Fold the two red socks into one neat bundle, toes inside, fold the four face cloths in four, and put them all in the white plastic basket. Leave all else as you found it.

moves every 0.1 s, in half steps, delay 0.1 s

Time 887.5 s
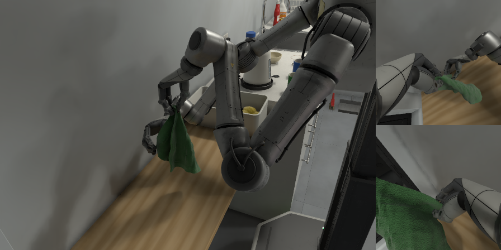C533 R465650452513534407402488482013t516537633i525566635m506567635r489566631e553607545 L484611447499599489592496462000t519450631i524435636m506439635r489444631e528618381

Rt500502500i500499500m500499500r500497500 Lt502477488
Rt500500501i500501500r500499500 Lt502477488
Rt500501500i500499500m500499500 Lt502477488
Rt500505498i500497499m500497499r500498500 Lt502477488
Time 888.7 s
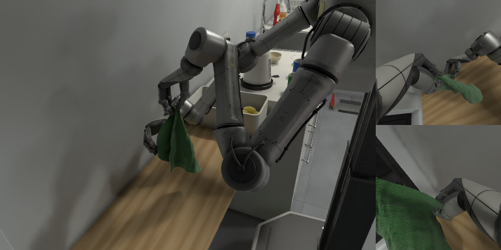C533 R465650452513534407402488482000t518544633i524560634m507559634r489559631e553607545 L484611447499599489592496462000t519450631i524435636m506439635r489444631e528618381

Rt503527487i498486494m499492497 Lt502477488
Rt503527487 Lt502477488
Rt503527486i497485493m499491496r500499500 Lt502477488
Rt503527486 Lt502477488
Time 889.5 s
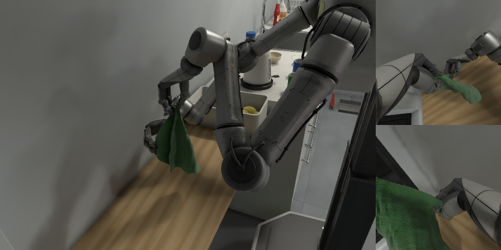C533 R465650452513534407402488482000t518547632i526560634m506559634r489556631e553607545 L484611447499599489592496462000t519450631i524435636m506439635r489444631e528618381

Rt503526487i496485494 Lt502477488
Rt503526487 Lt502477488
Rt503526487m500491496 Lt502477488
Rt503526487i497484493r500499500 Lt502477488
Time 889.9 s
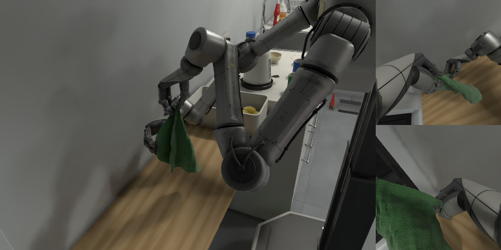C533 R465650452513534407402488482000t518547632i525560634m506559634r489556631e553607545 L484611447499599489592496462000t519450631i524435636m506439635r489444631e528618381

Rt503526487 Lt502477488
Rt503526486 Lt502477488
Rt503527486 Lt502477488
Rt503527486 Lt502477488
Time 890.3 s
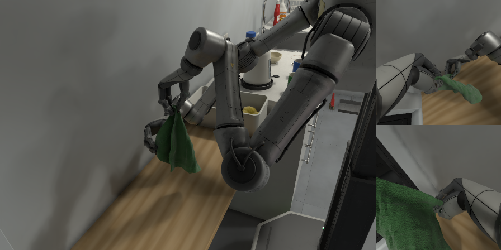C533 R465650452513534407402488482000t518547632i526560634m506559635r489555631e553607545 L484611447499599489592496462000t519450631i524435636m506439635r489444631e528618381

Rt503527486 Lt502477488
Rt503527486 Lt502477488
Rt503527486 Lt502477488
Rt503527486 Lt502477488
Rt503527486 Lt502477488
Rt503527486 Lt502477488
Rt503527486 Lt502477488
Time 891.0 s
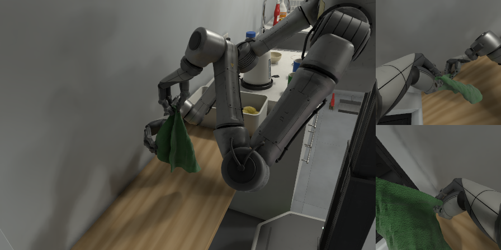C533 R465650452513534407402488482000t518547632i526560634m506559635r489555631e553607545 L484611447499599489592496462000t519450631i524435636m506439635r489444631e528618381

Rt503527486 Lt502477488
Rt503527486 Lt502477488
R506496506t503527486 L504496502t502477488
R508496511504502500500t503527486 L503496504500502500500t502477488
R512494520506504501500t503527486 L502496505502504501500t502477488
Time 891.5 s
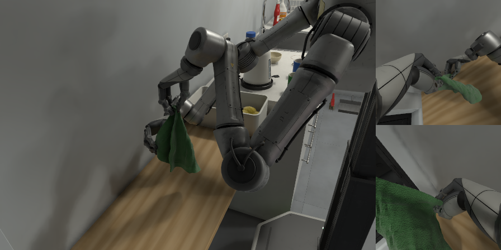C533 R465650452513534407402488482000t518547632i526560634m506559635r489555631e553607547 L484611447499599489592496461000t519450631i524435636m506439635r489444631e528618382

R515492527509504500500t503527486 L497498505502504501500t502477488
R518490533511506501500t503527486 L494500506502504501500t502477488e499488486
R519490536513506501500t503527486 L493500508502504501500t502477488e495480479
R520488538513506501500t503527486 L492500510503506499500t502477488e495480479
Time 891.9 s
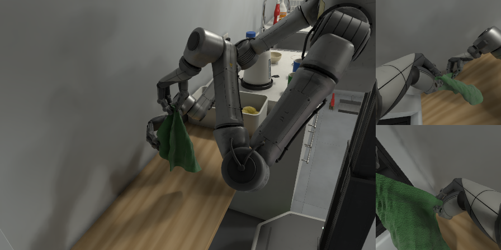C533 R467649458509541409402489485000t518547632i526560634m506559635r489555631e556607558 L483611449499600490591497459000t519450631i524435636m506439635r489444631e528616379

R520488538513504501500t503527486 L492502510503506499500t502477488e495484484
R520488538514504499500t503527486 L492502510503506499500t502477488e495484484
R520488538514506499500t503527486 L494502511504504502500t502477488e497484485
R521488537514506499500t503527486 L494502511504504502500t502477488e499490490
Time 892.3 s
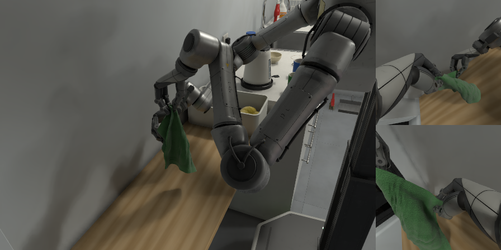C533 R470648466506551414401491488000t518547632i526560634m506559635r489555631e558604569 L480612450499600492589497455000t519450631i524435636m506439635r489444631e527612376

R521488537516504500500t503527486 L495502509503504499500t502477488
R519486536516504500500t503527486 L497502510503506499500t502477488
R519488536516504500500t503527486 L496502511504506500500t502477488
R519488536516504500500t503527486 L496504511504504500500t502477488
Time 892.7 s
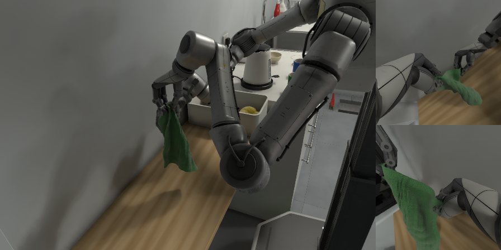C533 R474646474502560420401493492000t518547632i526560634m506559635r489555631e559599578 L479613453499600494587498451000t519450631i524435636m506439635r489444631e527612375

R518486537516504500500t503527486 L498504512503504499500t502477488
R520486538516504500500t503527486 L499506513503504499500t502477488
R521484537517504498500t503527486 L500506516503504499500t502477488
R520484534517504498500t503527486e490446526 L500506516504504500500t502477488
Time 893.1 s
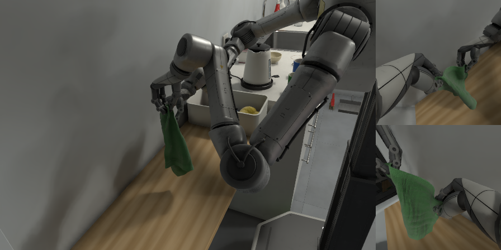C533 R477644482500569428400494494000t518548632i526560634m506559635r489555631e560591585 L478614455499600496586499449000t519450631i524435636m506439635r489444631e527613377

R519484536517504498500t503527486e487444523 L500506516504504500500t502477488
R519484536519504499500t503527486e490444522 L502508517503504499500t502477488
R520484534519504499500t503526486e491444520 L501506519503504499500t502477488
R519484536519504499500t503526486 L501506519503504499500t502477488
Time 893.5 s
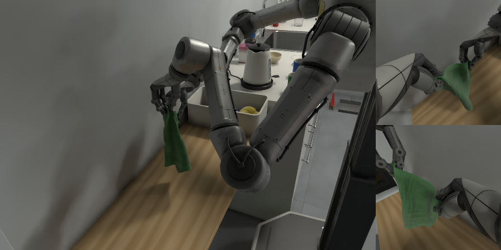C533 R481641489498578437400495497000t518548632i526560634m506559635r489555631e559581591 L477616459500600499584499446000t519450631i524435636m506439635r489444631e527614378

R519484536520504497500t503526486 L503508520503504499500t502477488
R518482533520504497500t503526486 L505510521504504500500t502477488
R517482535520504497500t503526486 L503512520505504498500t502477488
R518484533520504497500t503526487 L501512519t502477488
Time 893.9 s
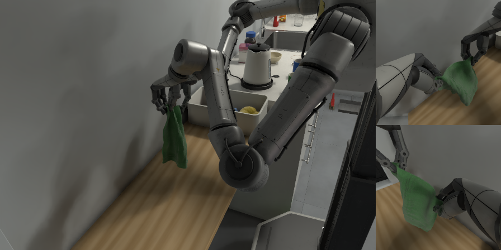C533 R484639497497586449400497500000t518548632i526560634m506559635r489555631e558569594 L477618463501600501583500444000t519450631i524435636m506440635r489444631e528616380

R519484536520504497500t503526487 L501510519503504499500t502477488
R520484534520504497500t503526486 L502510522503504499500t502477488
R520484534522502498500t503526486e493442501 L502514522503504499500t502477488
R518484533522502498500t503526486e492444498 L503516520503504499500t502477488
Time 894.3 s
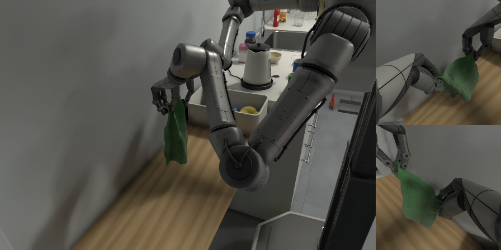C533 R488636504497592461400499503000t518548632i526560634m506559635r489555631e557559596 L477621467502600503581500442000t519450631i524435636m506440635r489444631e528618383

R518484533522504498500t503526486e491446495 L503518520503504499500t502477488
R518484533522504498500t503526486 L503520520504504497500t502477488
R518482533522502498500t503526486 L502520522504504497500t502477488
R517484532523502496500t503526487 L504520523503504499500t502477488
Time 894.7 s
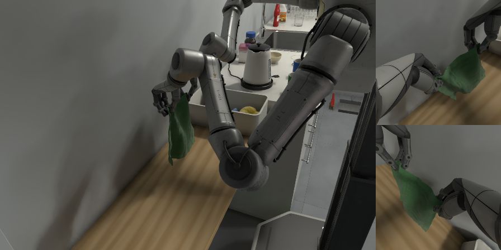C533 R491633512497597476400499506000t518548632i526560634m506559635r489555631e557549596 L477626471504600505579500439000t519450631i524435636m506440635r489444631e528621385

R516486529520502497500t503526487 L503518520503504499500t502477488
R515488522517502498500t503526487 L503516515503504499500t502477488
R511490517513502498500t503526486 L503512511t502477488
R508494511508502498500t503526486 L503506506t502477488
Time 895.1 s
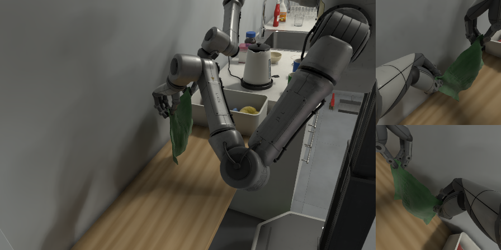C533 R494631518499599489400500507000t518548632i526560634m506559635r489555631e556542594 L477630475505600507578500437000t519450631i524435636m506440635r489444631e529622387

R504496505504500500500t503526486 L503500504t502477488
Rt503526486 Lt502477488
Rt503526486 Lt502477488
Rt503526486 Lt502477488
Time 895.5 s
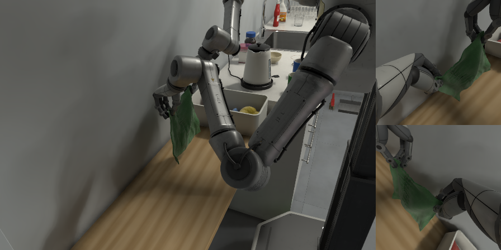C533 R494630519499600492400500507000t518548632i526560634m506559635r489555631e556541594 L477630475505600507578501437000t519450631i524435636m506440635r489444631e529623387

Rt503526486 Lt502477488
Rt503526486 Lt502477488
Rt503526486 Lt502477488
Rt503526486 Lt502477488
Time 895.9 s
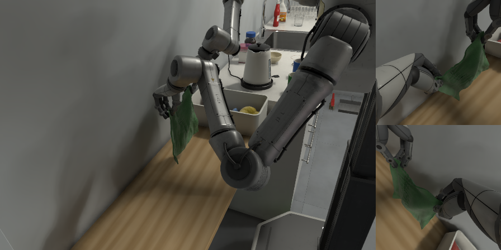C533 R494630519499600492400500507000t518548632i526560634m506559635r489555631e556541594 L477630475505600507578501437000t519450631i524435636m506440635r489444631e529623387

Rt503526486 Lt502477488
Rt503526486 Lt502477488
Rt503526486 Lt502477488
Rt503526486 Lt502477488
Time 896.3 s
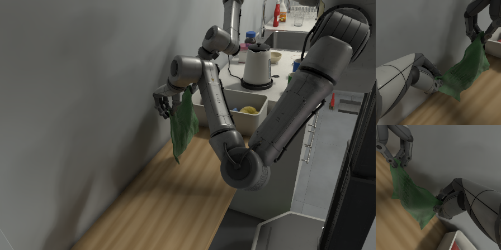C533 R494630519499600492400500507000t518548632i526560634m506559635r489555631e556541594 L477630475505600507578501437000t519450631i524435636m506440635r489444631e529623387

R503500499t503526486 Lt502477488
Rt503526486 Lt502477488
Rt503526486 Lt502477488
Rt503526486 Lt502477488
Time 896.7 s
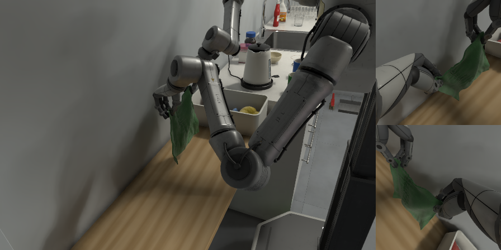C533 R494631519499600492400500507000t518548632i526560634m506559635r489555631e556541594 L477630475505600507578501437000t519450631i524435636m506440635r489444631e529623387

Rt503526486 Lt502477488
Rt503526486 Lt502477488
Rt503526486 Lt502477488
Rt503526486 Lt502477488
